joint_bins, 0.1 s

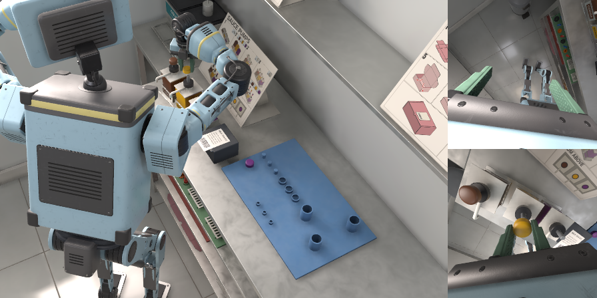R joints 117 29 -82 86 -90 100 58, 556 -154 233, 0 -1 -100, -3 -100 1, 33. L joints 137 53 -70 119 122 -115 75, 358 243 408, 0 0 -100, 0 -100 0, 110. Torso joints 418. Base. Camera -948 -633 1578, 64 14 -76, 22 -97 1

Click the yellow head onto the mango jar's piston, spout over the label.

126 129 127 128 127 126 127 0 128 128 128 128 128 128 128 255 128 128 128 128
